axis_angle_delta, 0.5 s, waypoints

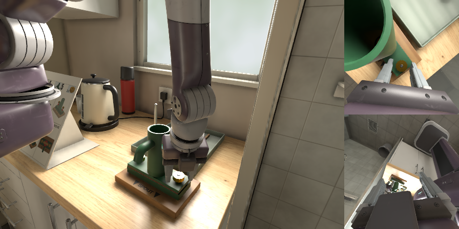R 342 -111 324, 3 43 -90, -80 -53 -28, 94. L 324 384 73, -19 25 -95, 77 64 1, 46. Base. Camera 493 43 375, -47 81 -35, 85 52 6

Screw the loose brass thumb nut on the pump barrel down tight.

right position: 0.1 -0.1 0.0; rotation: 0.97 -0.25 -0.01 0.1
left position: -0.1 0.1 0.0; rotation: -0.01 0.00 1.00 57.4
base: 0.0 0.0 0.0
